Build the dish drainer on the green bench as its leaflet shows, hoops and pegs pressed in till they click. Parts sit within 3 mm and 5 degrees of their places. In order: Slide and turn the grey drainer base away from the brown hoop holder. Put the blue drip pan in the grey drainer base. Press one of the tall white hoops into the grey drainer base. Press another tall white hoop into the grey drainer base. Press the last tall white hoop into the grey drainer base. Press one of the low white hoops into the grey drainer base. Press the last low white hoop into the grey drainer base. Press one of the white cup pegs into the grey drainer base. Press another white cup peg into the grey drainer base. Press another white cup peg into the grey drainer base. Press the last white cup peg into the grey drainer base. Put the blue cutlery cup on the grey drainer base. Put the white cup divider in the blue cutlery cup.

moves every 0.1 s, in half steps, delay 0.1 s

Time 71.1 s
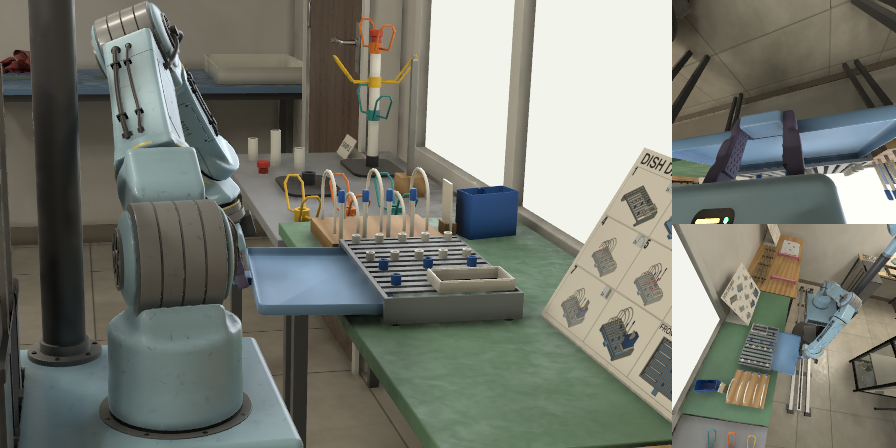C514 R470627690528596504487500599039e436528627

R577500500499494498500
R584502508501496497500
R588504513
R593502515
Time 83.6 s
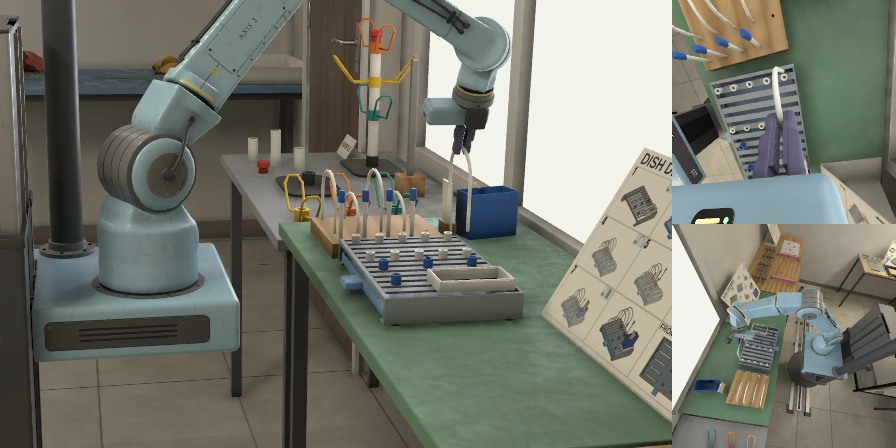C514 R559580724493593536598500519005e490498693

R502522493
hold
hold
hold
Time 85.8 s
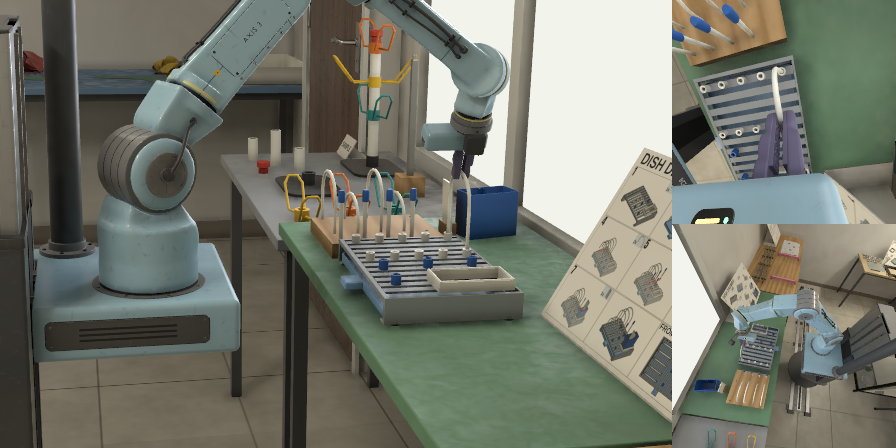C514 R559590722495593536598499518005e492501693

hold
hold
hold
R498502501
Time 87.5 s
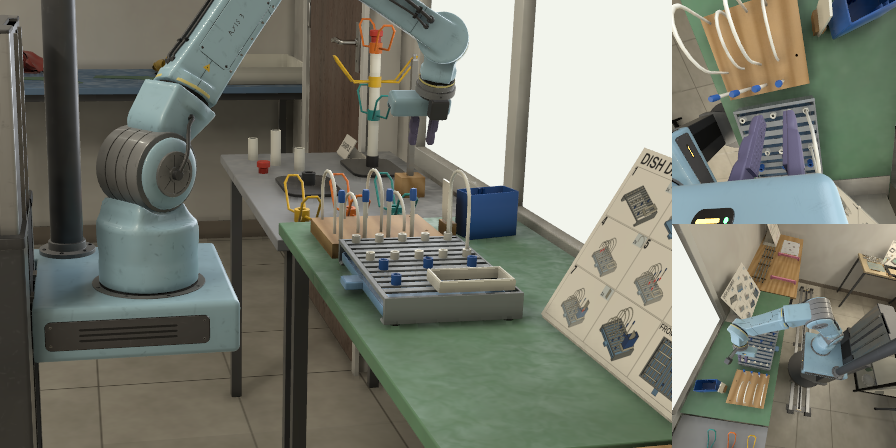C514 R544580748494593535598499520021e480497702

R448512585498498501500
R449514583
R449518581
R456528567
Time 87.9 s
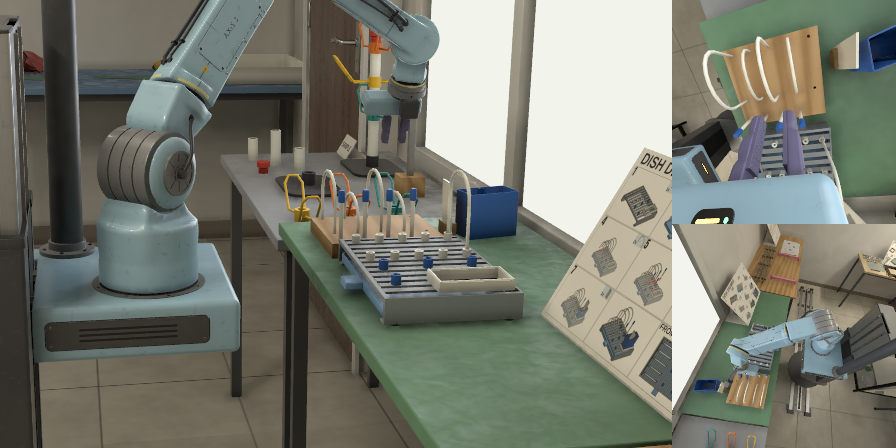C514 R533583767493594534598500520021e474500711

R466538553
R480542533
R490536514500498500500
R497522503
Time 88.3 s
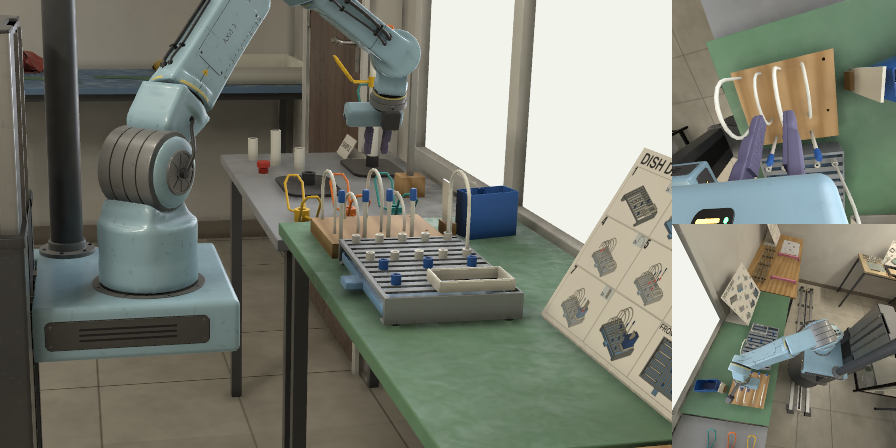C514 R527591777493594534598500521021e471504718

hold
hold
hold
R497518499
R495534498
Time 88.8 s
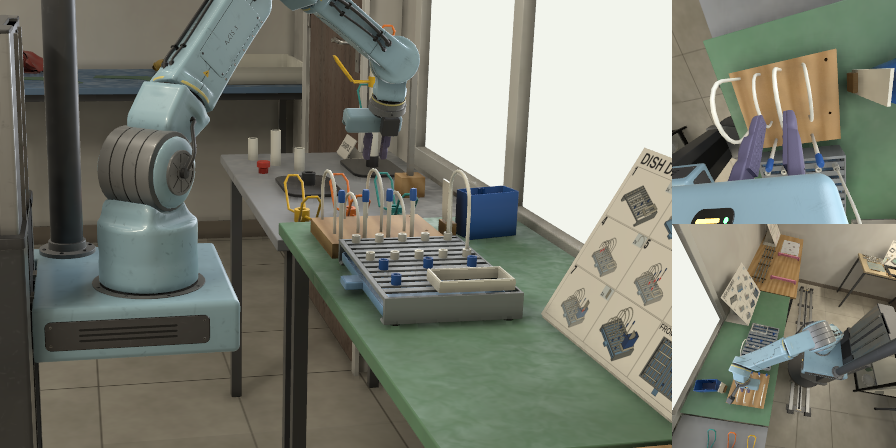C514 R527592777493594534598500521021e472505719

R495540498
R495534498
R496520500
hold
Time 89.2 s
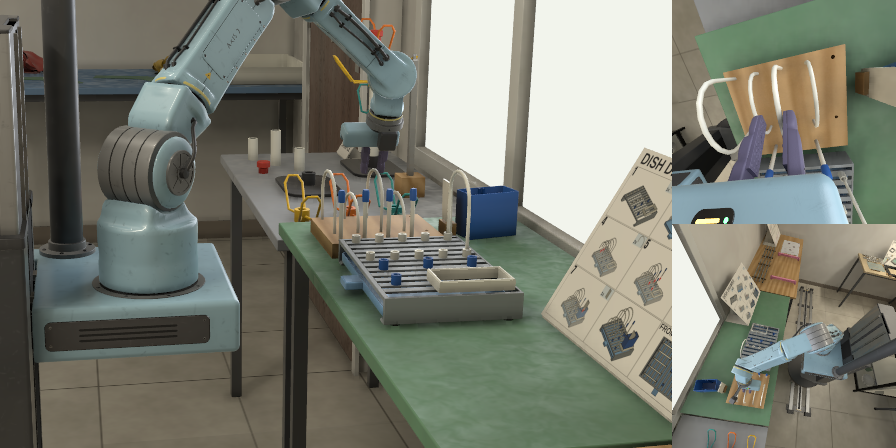C514 R525600776493594534598500521021e473508720

hold
R500500500500502500479
hold
hold
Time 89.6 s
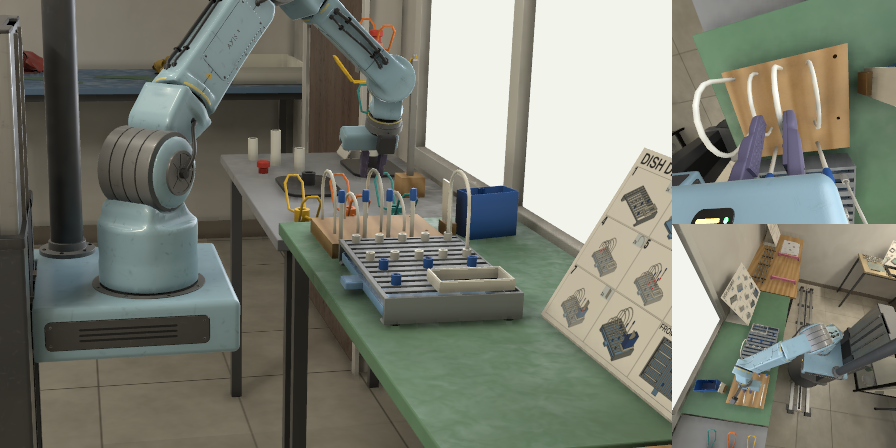C514 R525601776493594534598500521020e473508720

hold
hold
hold
R500498500
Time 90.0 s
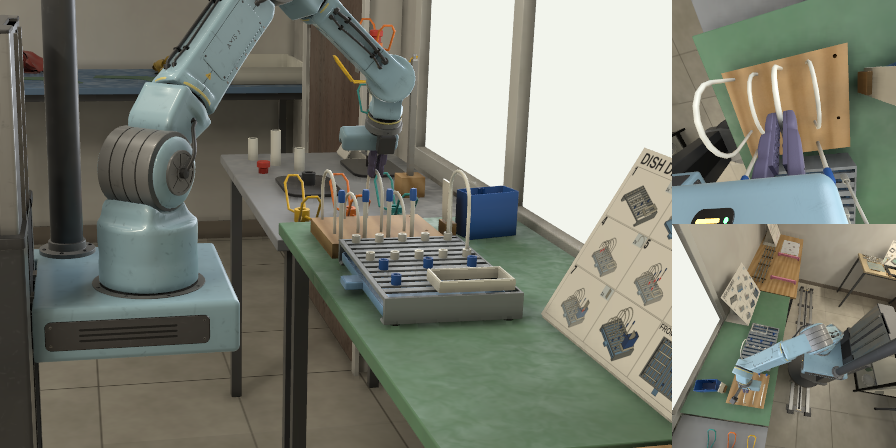C514 R525601776493594534598500521005e473508720

R500486500
R500472500
R500458500
R500452500
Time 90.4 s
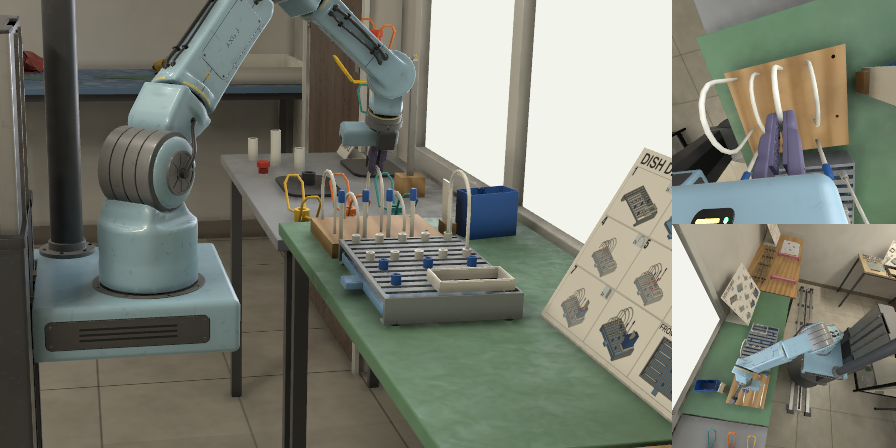C514 R525598776493594534598500520005e472507720

R500460500
R500472500
R502486499
hold
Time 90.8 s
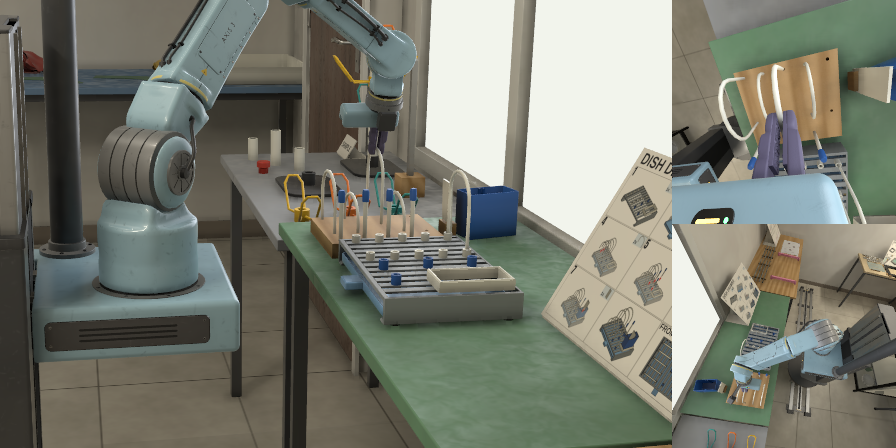C514 R525589776493594534598500520005e470503717

hold
hold
R500478500
R501456497
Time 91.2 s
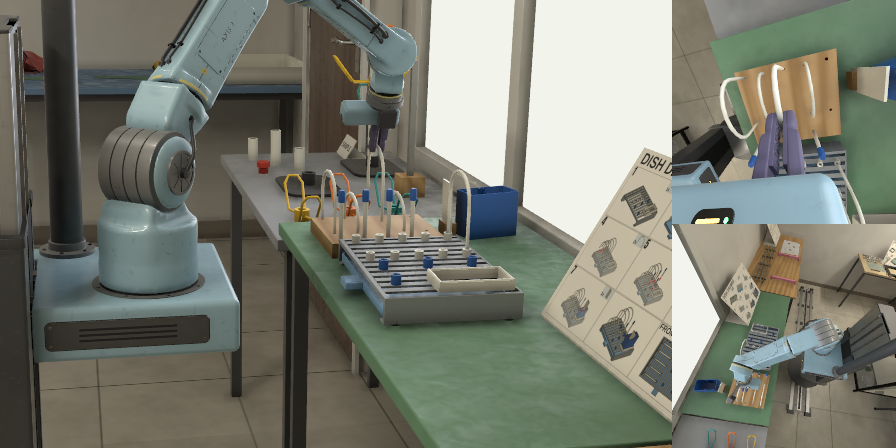C514 R525588776493594534598500520005e470503717

R503434490
R508424482
R514424469
R521432454
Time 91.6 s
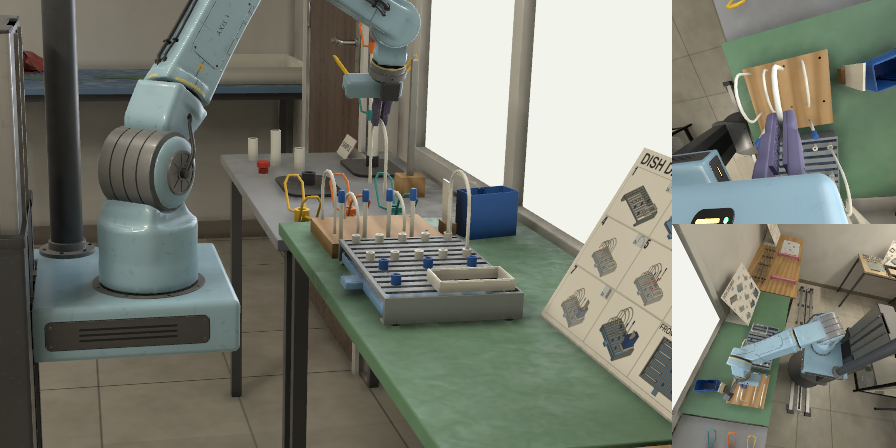C514 R526574773493594534598500520005e468499713

R529448438
R533460426
R535476417498502501500
R539486409
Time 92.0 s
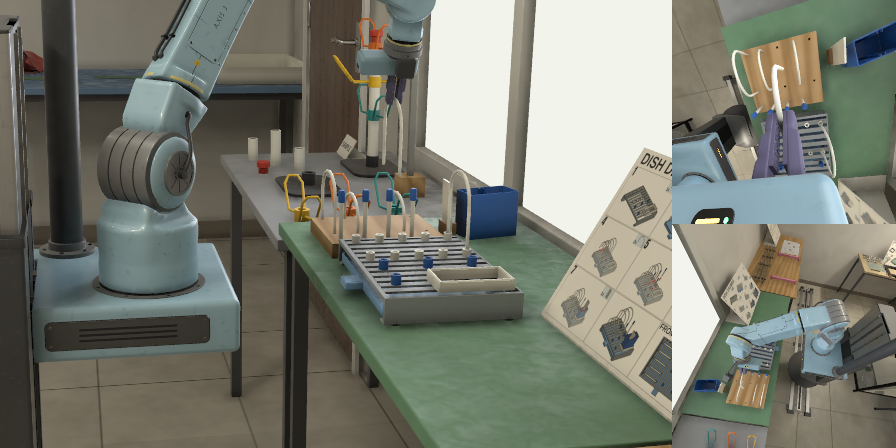C514 R532563759493594534598500520005e468493704

R540496406e511486466
R540504406
R538514412
R538524412500502500500
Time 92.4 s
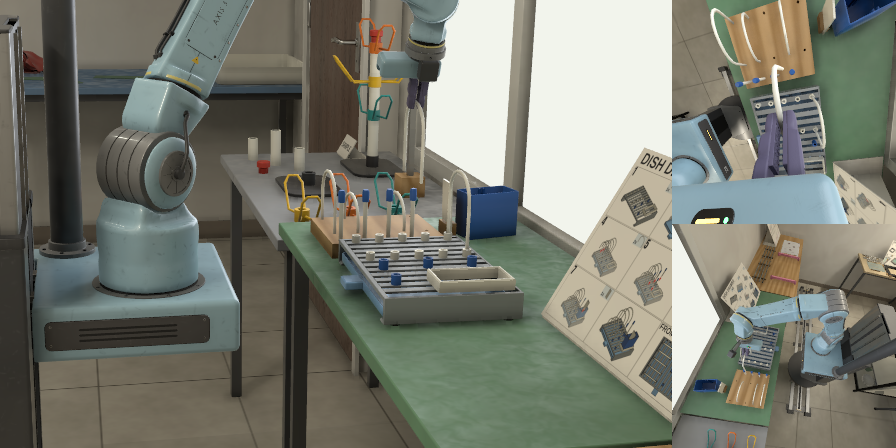C514 R541563739493594534598500520005e471489696

R534538424
R525550442
R519564459
R513568472
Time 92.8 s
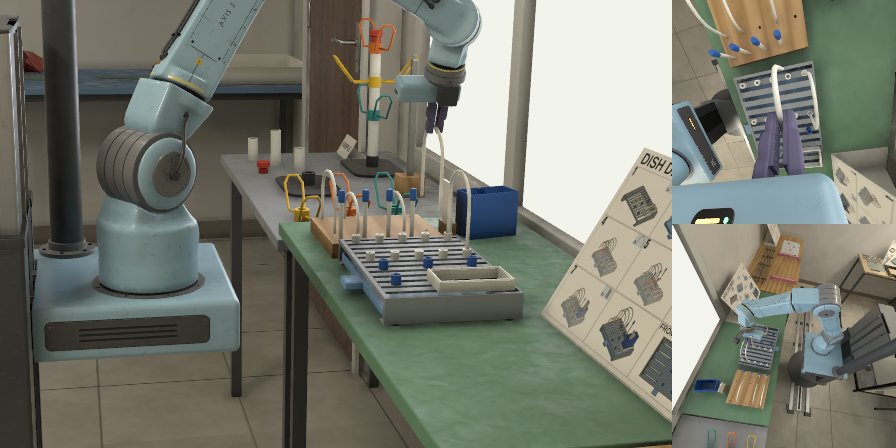C514 R547572723493594534598500519005e477490691

R507560485
R502544493
R499524498
hold
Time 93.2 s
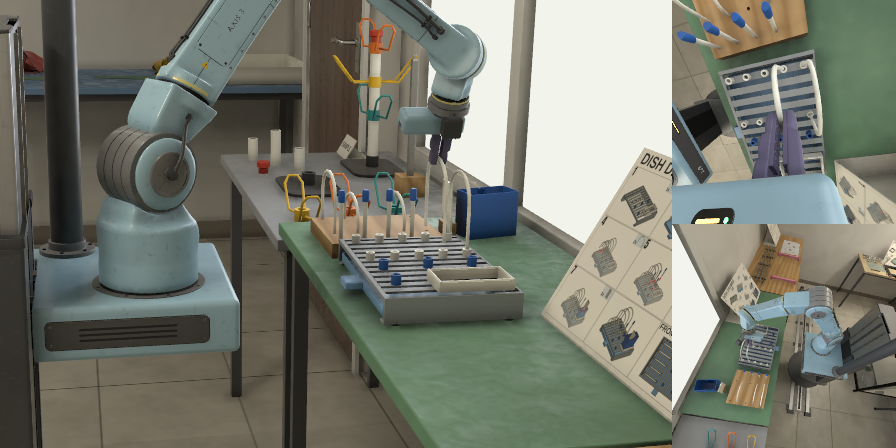C514 R548584720493594533598500519005e483494692

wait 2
R500500500
R500504500
R500512500499502498500
R500518500
